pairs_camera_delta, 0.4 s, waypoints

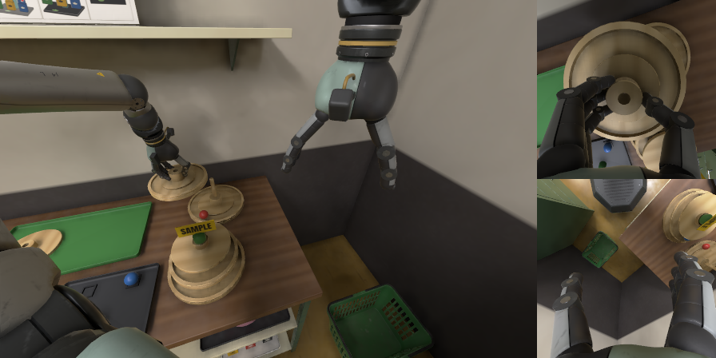R 106 -18 304, 0 80 60, -91 -25 33, 126, tips 0 -75 145, 23 74 147, 0 74 147, -23 74 147. L -329 -23 689, 2 62 79, 100 6 -7, 43, tips 0 27 144, 23 -24 146, 0 -33 147, -23 -22 146. Base. Camera 606, 0 -80 -60

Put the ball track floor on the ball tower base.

R: position x=+1 y=+0 z=+0 rotation rx=+0.0 ry=+0.0 rz=+0.1 | L: position x=+83 y=-34 z=+26 rotation rx=+0.4 ry=+2.6 rz=+1.7 grip=-15 thumb thumb_x=+0 thumb_y=-23 thumb_z=-9 index index_x=+0 index_y=+11 index_z=-3 middle middle_x=+0 middle_y=+20 middle_z=-4 ring ring_x=+0 ring_y=+8 ring_z=-2 | base forward=+0 left=+0 turn_left=+0.0
